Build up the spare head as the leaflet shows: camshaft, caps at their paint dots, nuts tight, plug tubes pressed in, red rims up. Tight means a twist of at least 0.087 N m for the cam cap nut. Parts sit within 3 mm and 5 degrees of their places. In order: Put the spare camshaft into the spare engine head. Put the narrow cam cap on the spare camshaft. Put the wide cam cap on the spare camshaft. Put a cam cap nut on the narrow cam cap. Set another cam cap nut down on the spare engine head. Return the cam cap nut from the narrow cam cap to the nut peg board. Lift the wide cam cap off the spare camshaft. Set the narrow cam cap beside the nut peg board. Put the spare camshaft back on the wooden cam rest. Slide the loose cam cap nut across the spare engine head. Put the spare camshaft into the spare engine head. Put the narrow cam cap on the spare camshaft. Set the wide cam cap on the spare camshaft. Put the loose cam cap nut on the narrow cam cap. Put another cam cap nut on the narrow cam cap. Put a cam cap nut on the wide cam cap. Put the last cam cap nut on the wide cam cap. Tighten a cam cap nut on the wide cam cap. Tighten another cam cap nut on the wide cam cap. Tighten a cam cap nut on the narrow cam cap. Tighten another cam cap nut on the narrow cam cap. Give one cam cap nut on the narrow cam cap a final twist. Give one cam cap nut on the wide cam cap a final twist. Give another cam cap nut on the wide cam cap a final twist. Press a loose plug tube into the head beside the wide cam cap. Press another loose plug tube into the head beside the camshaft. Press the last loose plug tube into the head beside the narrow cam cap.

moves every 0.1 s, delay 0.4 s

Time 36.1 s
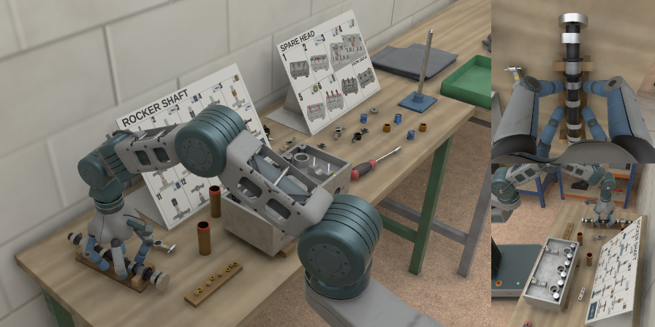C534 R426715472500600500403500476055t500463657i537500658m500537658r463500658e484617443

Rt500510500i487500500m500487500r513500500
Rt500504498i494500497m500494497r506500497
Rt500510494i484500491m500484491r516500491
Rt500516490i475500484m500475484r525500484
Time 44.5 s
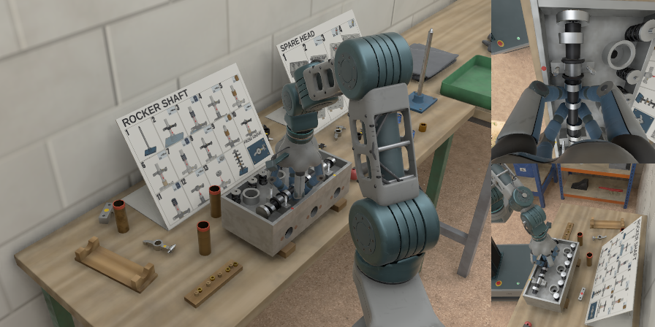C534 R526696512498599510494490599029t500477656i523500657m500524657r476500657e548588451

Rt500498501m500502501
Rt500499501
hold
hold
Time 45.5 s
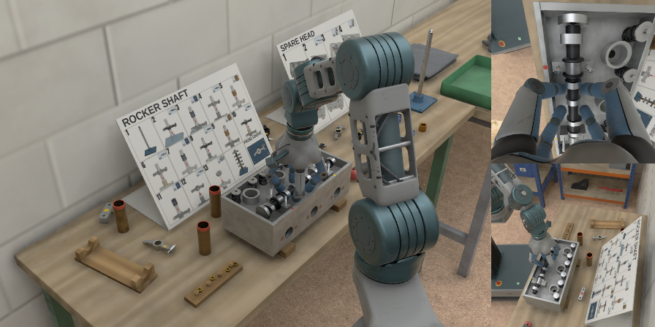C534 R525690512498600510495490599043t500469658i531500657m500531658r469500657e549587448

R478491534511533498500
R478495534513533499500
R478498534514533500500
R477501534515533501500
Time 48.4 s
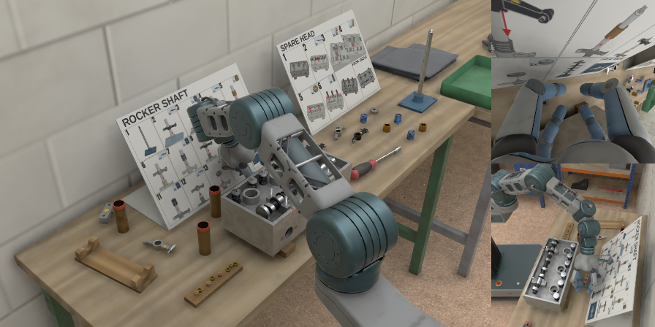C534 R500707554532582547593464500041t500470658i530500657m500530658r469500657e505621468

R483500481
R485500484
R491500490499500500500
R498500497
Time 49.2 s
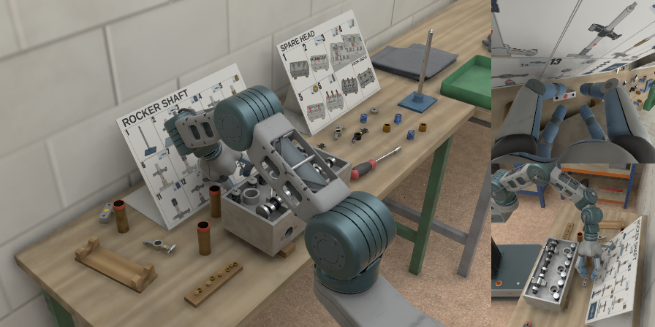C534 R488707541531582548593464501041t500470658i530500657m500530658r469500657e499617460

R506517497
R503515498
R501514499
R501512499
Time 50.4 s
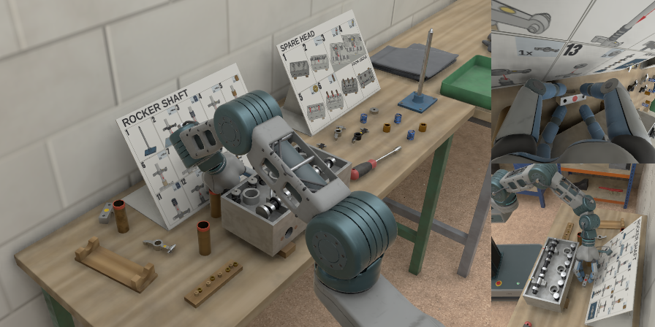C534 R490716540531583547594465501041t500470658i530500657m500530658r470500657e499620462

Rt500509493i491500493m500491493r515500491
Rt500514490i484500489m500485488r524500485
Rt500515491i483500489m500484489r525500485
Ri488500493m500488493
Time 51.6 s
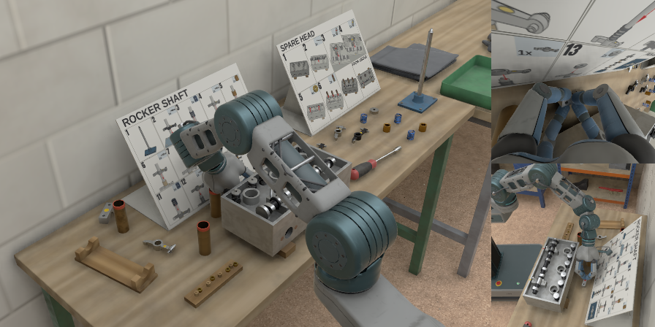C534 R490713541531583547594465501008t500482656i510500652m500509652r478500657e499620462

R506452490496488499500
R514462482494481499500r525501486
R517473477493477500500r525501486
R518482475493475500500r525501486
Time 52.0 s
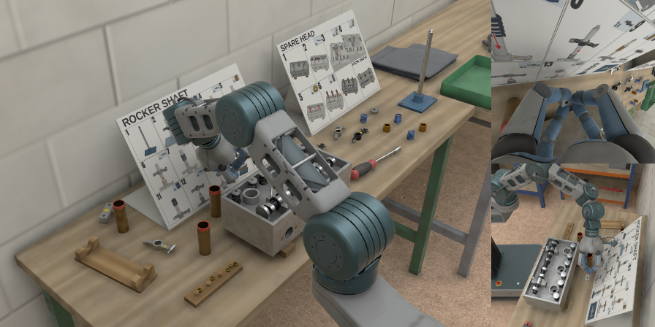C534 R487695542529583548594465505008t500482656i510500652m500509652r478500657e502611458

R518486474494474500500r525501486
R517489473495474500500t500512494r525502486
R518492473496474501500r525502486
R518495474497473501500r525502486e546486480
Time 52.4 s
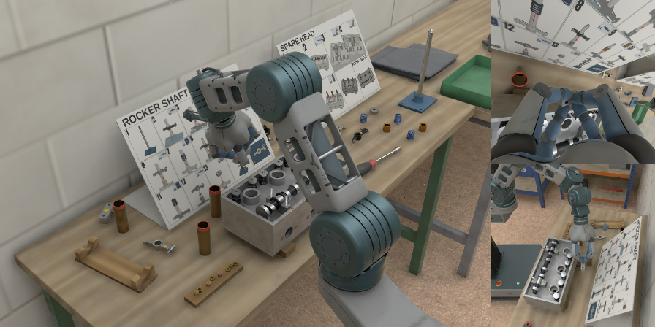C534 R494681532512587548585466541008t500482656i510500652m500509652r478500657e518594449

R518496474498473500500r525502486e545490480
R518497474500474501500r525502486
R517498474501474501500r525502486
R517499474502473501500r525502486
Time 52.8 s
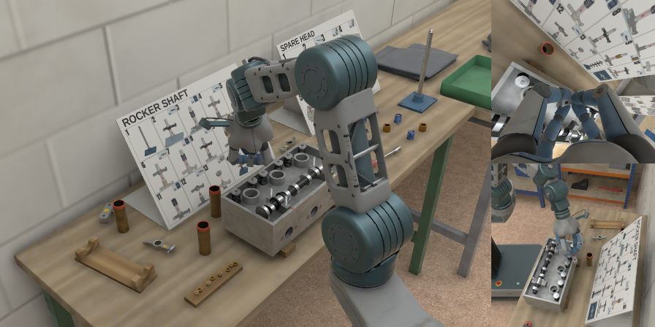C534 R501678522496589546566468568008t500482656i510500652m500509652r478500657e537585439

R518499474503473501500r525502486
R518499474505474502500r525502486
R517500474506475502500r525502486
R515501476506477502500r525502486
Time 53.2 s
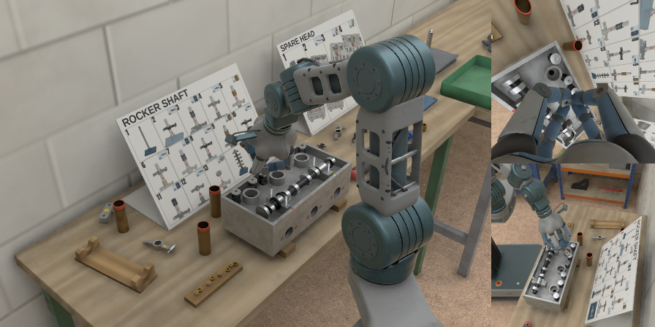C534 R508677511478588543535466587008t500482656i510500652m500509652r478500657e554582430

R513501480506480502500r525503485e526500490
R509505487505486501500r525503485e519499498
R506509493502493501500t499512494r525503485e510499504
R501507497500497501500t499512494r525503485
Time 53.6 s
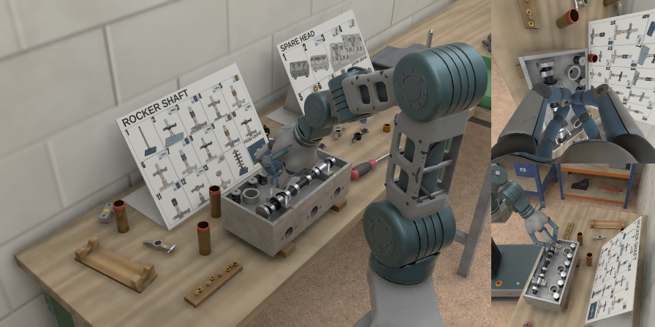C534 R516677500460583539500457590008t500482656i510500652m500509652r478500657e568582422

Rt499512494r525503485
Rt499512494r525503485
R500500500t499512494r525503485
Rt499512494r525503485
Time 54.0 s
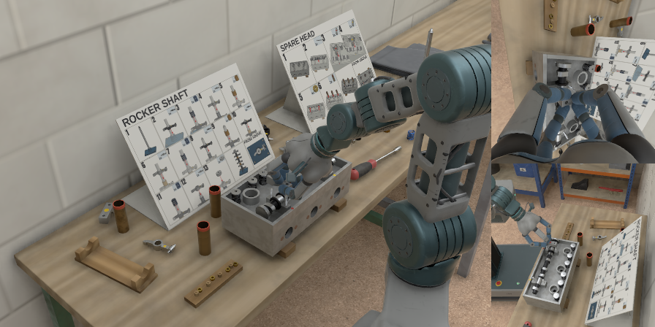C534 R518679497455581538492454589008t500482656i510500652m500509652r478500657e573582422

R500501500499500499500t499512494r525503485
R500502500498500499500t499512494r525503485
R499502501498501499500t499512494r525503485e502500505
R500502500498501499500t499512494r526503485e503500505
R500502500t499512494r526504485e502500505
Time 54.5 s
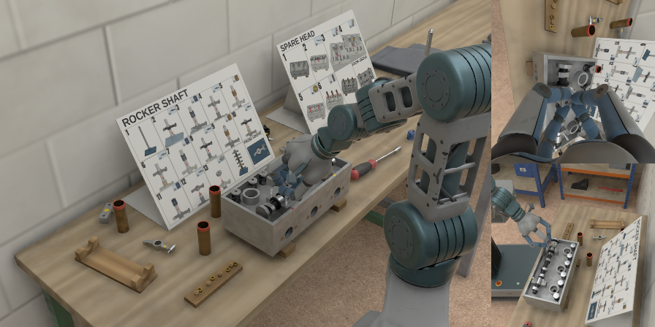C534 R518679497455581537491455589008t500482656i510500652m500509652r478500657e573582423

R500503500499500500500t499512494r526504485e502501504
R500504500t499512494r526504485e502501504
R500503500t499512494r526504485e502501503
R500503500t499511494r526504485e501500503
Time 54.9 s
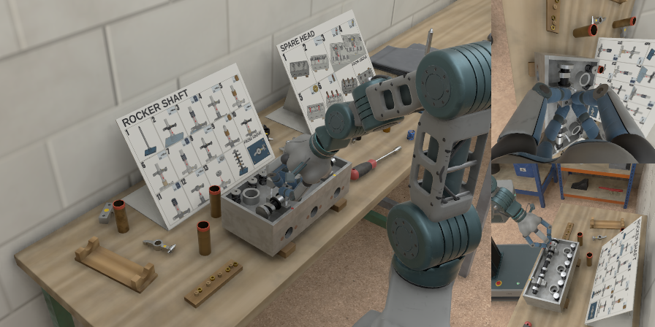C534 R517680497456583535492457590008t500482656i510500652m500509652r478500657e573582425

R500503500t499511494r526504485e501500503
R500503500t499511495r526504485e502500504
R500504500t499511495r526504485e502501504
R500505499t499511495r526504485
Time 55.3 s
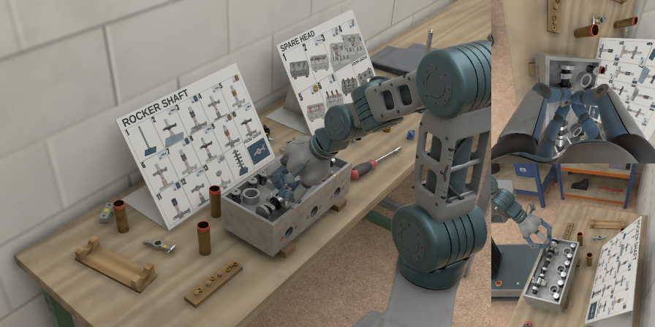C534 R517682497456583535492458590008t500482656i510500652m500509652r478500657e574582426

R500505500t499512495r526504485
R500505500t499512495r526504485
R500505500t499512495r526504485
R500505499t499512494r526505485
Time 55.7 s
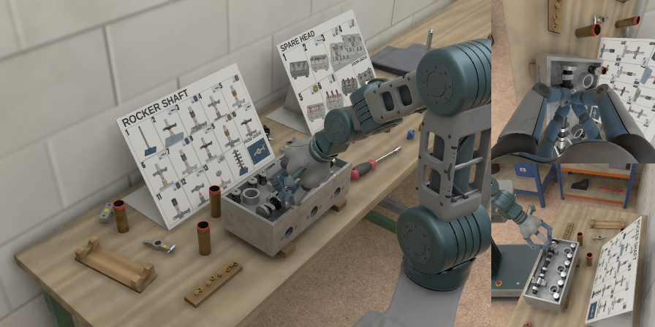C534 R518684497456583535492458590009t500482656i510500652m500509652r478500657e574582428

R500505499t499512494r526505485
R500505500t499512494r526505485e502502505
R500505500t499511494r526505485
R501505500t499511494r526505485
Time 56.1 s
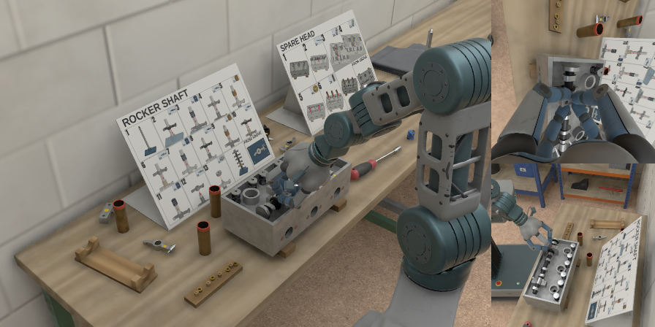C534 R518686497456583535492458590008t500482657i510500652m500509652r478500657e573583429

R500505500t499511495r526505485
Rt499511495r526505485
R500500500t499511495r526505485
R500500500t499511495r526505485
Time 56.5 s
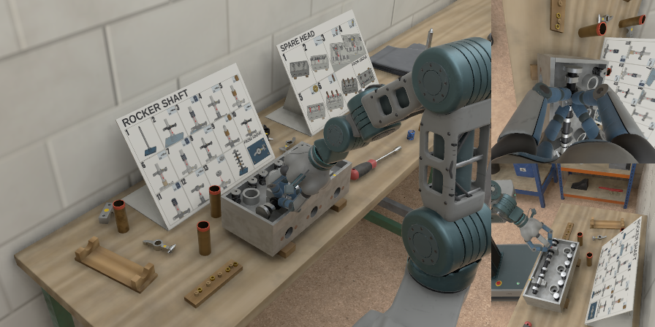C534 R517688497456583535492458590008t500482656i510500652m500509652r478500657e573583431

Rt499511495r526505485
Rt499511495r526505485
Rt499511495r526505485
Rt499511495r526505485
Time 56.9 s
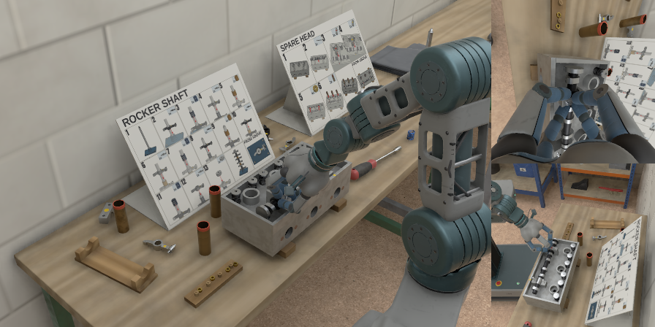C534 R517688497456583535492458590009t500482657i510500652m500509652r478500657e573583432

Rt499509496i492500495m500492495r521503488
Rt500503498i497500498m500497498r508502496
Rt500499500i501500500m500501500r499500500
Rt500497500i503500500m500503500r497500500
Rt500495500i504500500m500504500r496500500
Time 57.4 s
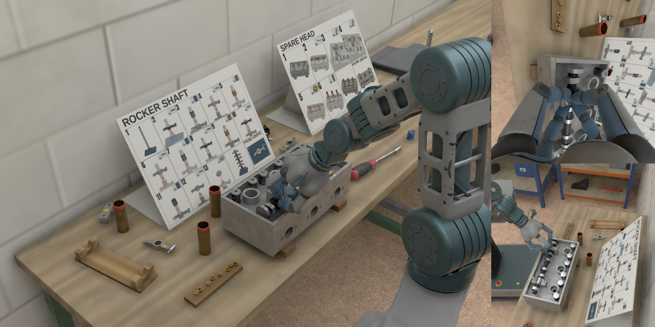C534 R517688497456583535492458590009t500482657i510500652m500509652r478500657e573583432

Rt500491500i510500502m500511502r493500499
Rt500491501i512500504m500513504r493500500
Rt500495500i512500504m500512504r497500500
Rt500499500i508500503m500508503r501500500
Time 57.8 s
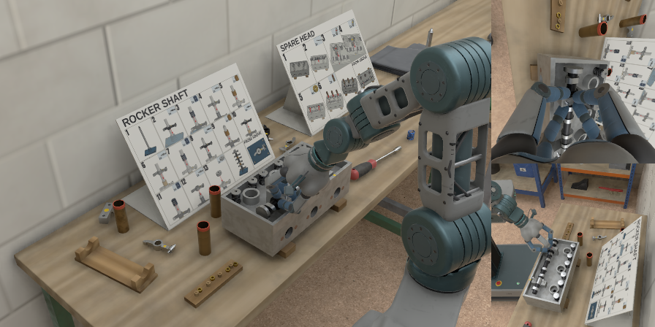C534 R517688497456583535492458590017t500477657i514500652m500513652r474500657e573583432

Ri505500502m500505502r502500500
Ri503500501
hold
hold
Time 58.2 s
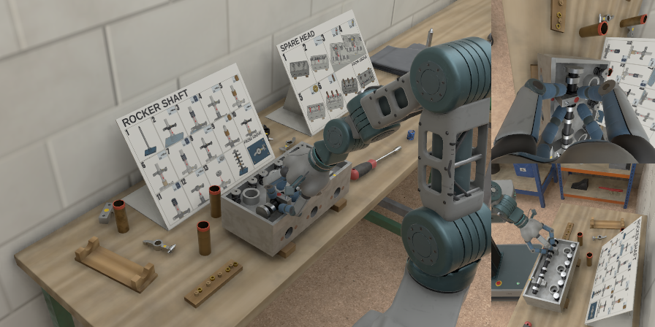C534 R518688497456583535492458590036t500471657i526500656m500526656r469500657e573583432

R500488500
R499476500500501500500t500494500i506500500m500507500r495500500
R491468504502507502500
R481469509504514504500
R473479513506520506500
R470490515508524508500e483500505
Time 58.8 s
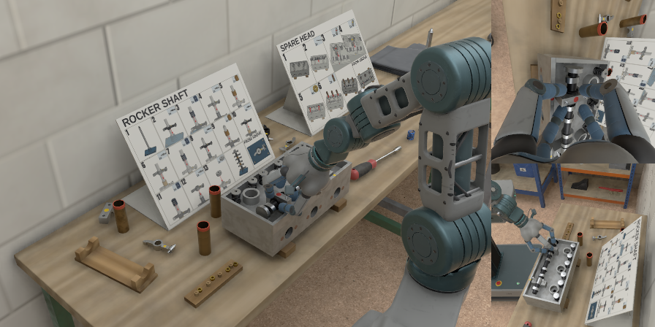C534 R517685497456583535492458590038t500471657i528500657m500528657r471500657e575583428

R471496514508522509500e479501512
R475498512508518509500e474502512
R481500508507513507500e476502509
R487501505505509505500
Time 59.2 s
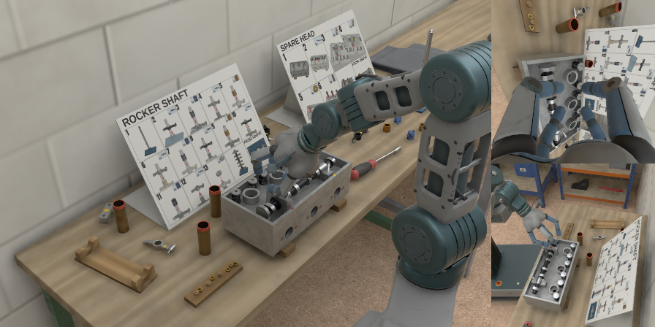C534 R507674502461576553520451585051t500465657i534500657m500535657r466500657e571582425

R495500503
hold
hold
R499501500500500500500
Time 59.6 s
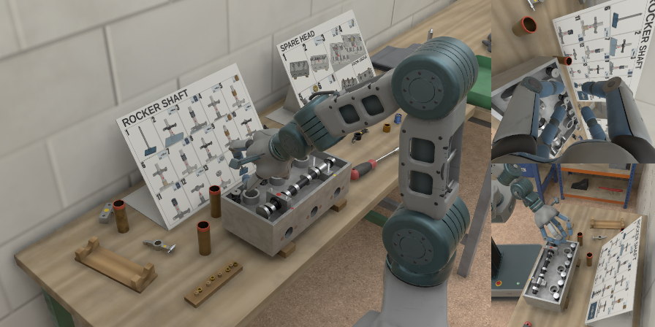C534 R499673506466567565541448575051t500465657i534500657m500535657r466500657e562583428

hold
R500500500 B501500501
B508500510
B520500527
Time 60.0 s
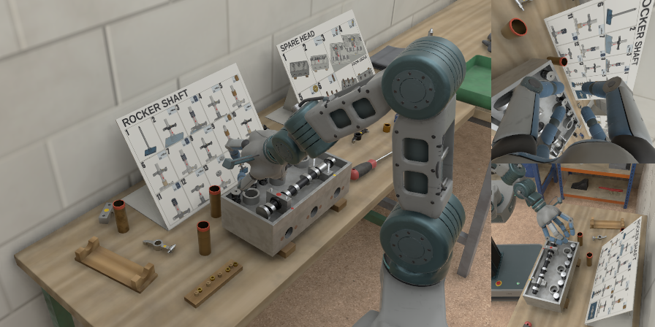C534 R499673507466566567544448573051t500465657i534500657m500535657r466500657e561583429

R496501500 B532501545
B541502557
R498500499 B544503560
B541502554
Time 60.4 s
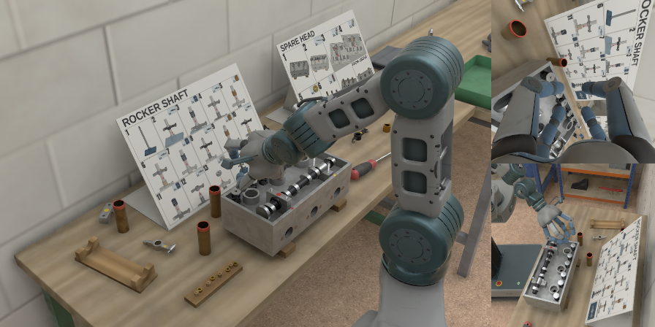C534 R495673506465566566543448574051t500465657i534500657m500535657r466500657e556583430

B533501542
B521501526
hold
R503499501
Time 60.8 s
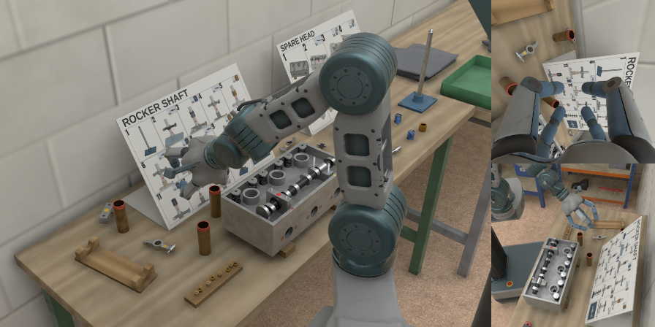C534 R455673497454566559529448581051t500465657i534500657m500535657r466500657e529583433

hold
hold
hold
hold
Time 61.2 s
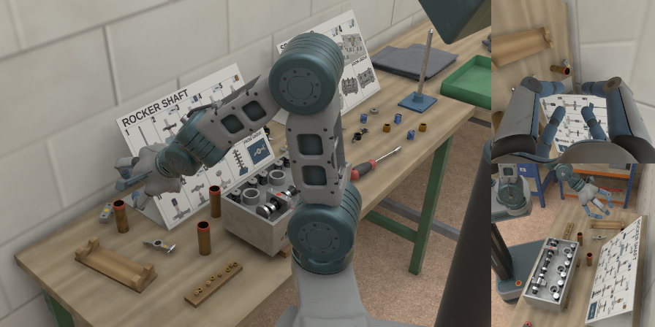C534 R441673492450566556524448582051t500465657i534500657m500535657r466500657e522583433

R492500502497505500500
R481500504494512499500
R471502506492518498500
R465502507491523498500
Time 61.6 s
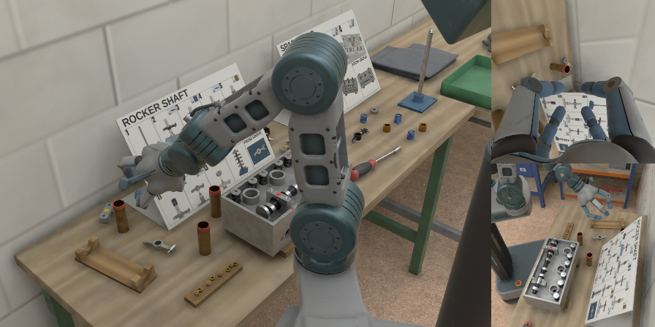C534 R442673493450566556524448582051t500465657i534500657m500535657r466500657e522583433

R461502508492526498500
R460503508494527498500
R460508508496528498500
R460513508498528499500
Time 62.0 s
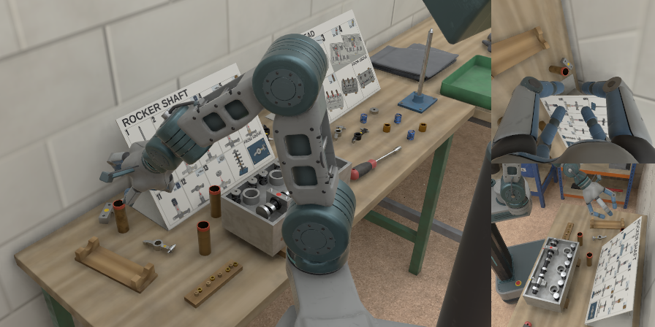C534 R433674495463572558539455581051t500465657i534500657m500535657r466500657e506585434

R460523508501528499500
R463533508502527499500
R473544507503520499500
R486549509503511499500
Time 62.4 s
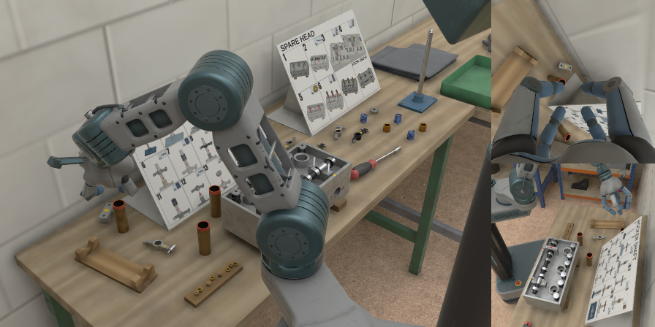C534 R415677498493579561570461559051t500465657i534500657m500535657r466500657e475595433

R499543517
R505535524501501500500
R505525522
R503517515
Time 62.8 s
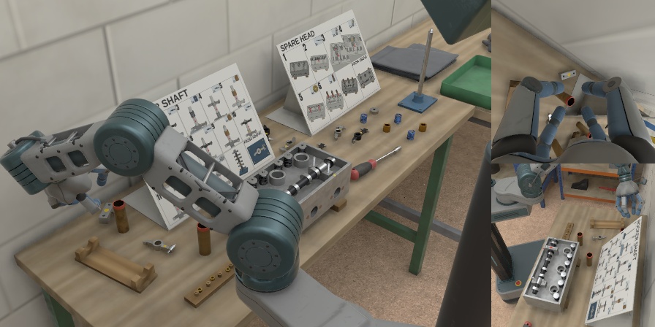C534 R404692500512578562583458537051t500465657i534500657m500535657r466500657e448616432

R502508507
hold
hold
hold
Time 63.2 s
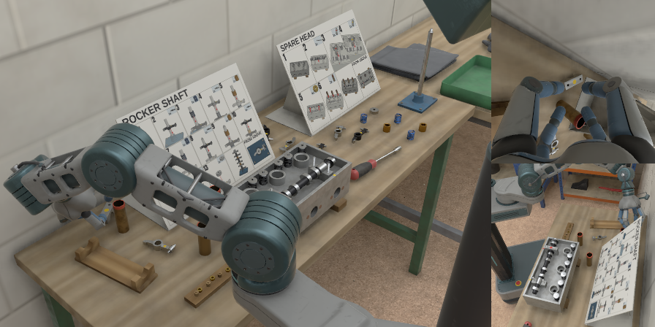C534 R405706509514577562584458534051t500465657i534500657m500535657r466500657e446624438

R501505506
R502510511
R503513513
R502512512501499501500
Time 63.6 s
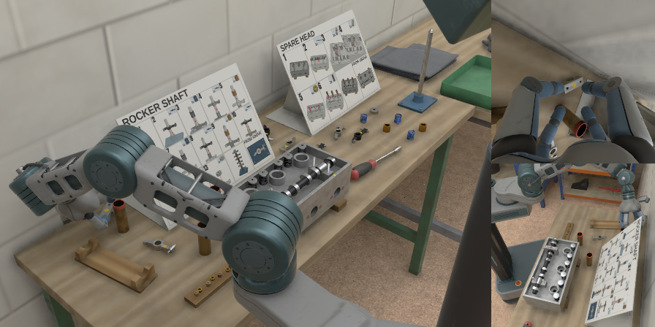C534 R405707510513577562584458534051t500465657i534500657m500535657r466500657e446624438

R502511510
R502510509
R502509507
R502508506
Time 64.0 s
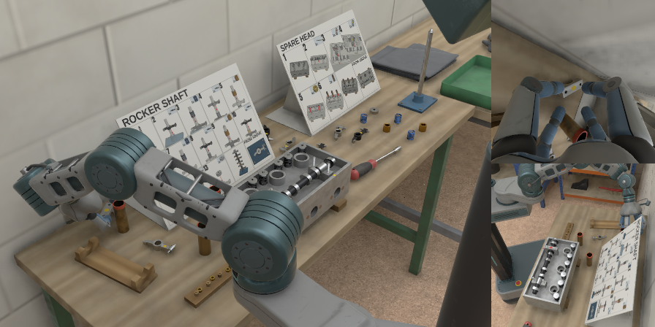C534 R406712515513577563584458534051t500465657i534500657m500535657r466500657e446628441

R501504504
hold
hold
Rt500505500i495500500m500495500r505500500
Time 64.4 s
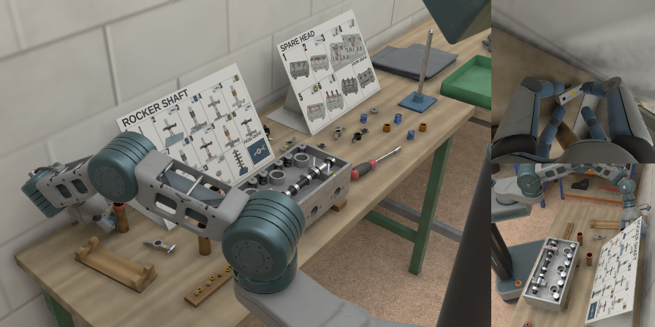C534 R407716518512577563584458534051t500465657i534500657m500535657r466500657e446631443

Rt500511500i489500500m500489500r511500500
Rt500511500i489500500m500489500r511500500
Rt500511500i489500500m500489500r511500500
Rt500498500i488500500m500489500r499500500
Ri489500500m500489500r498500499
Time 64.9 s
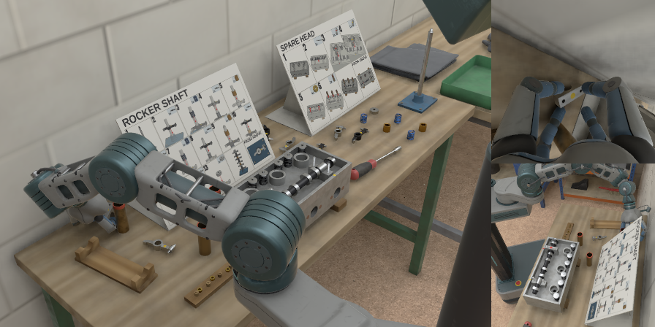C534 R407716519512577563584458534046t500468657i532500657m500533657r468500657e446631443

Rt500506497i497500498m500497498r509500496
Rt500514495i492500494m500492494r518500493
Rt500519493i485500489m500485489r526500489
Rt500518492i484500489m500484489r527500487
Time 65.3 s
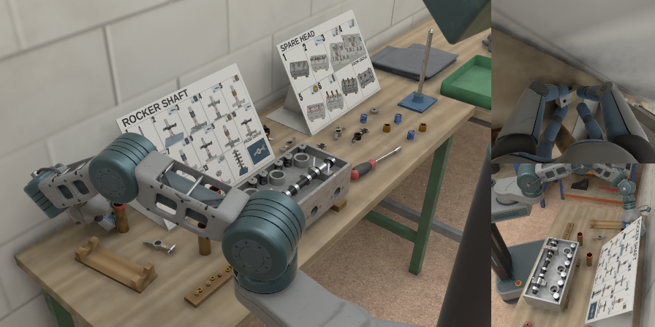C534 R407716519512577563584458534027t500472658i516500657m500518657r472500658e446631443

Rt500516493i489500493m500489493
hold
hold
R498488492e502494496
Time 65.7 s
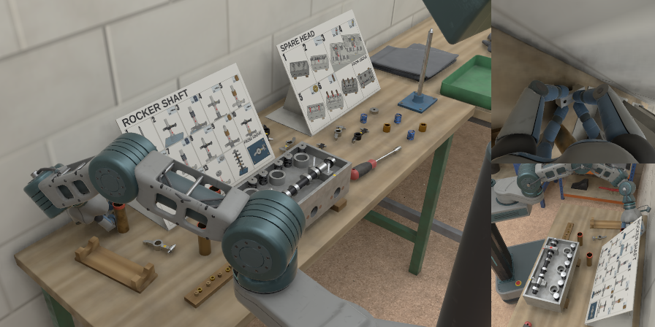C534 R407716519512577563584458534014t500477657i509500652m500511652r474500658e446631443

R496475483
R494462473
R496454469
R504450474499499499500
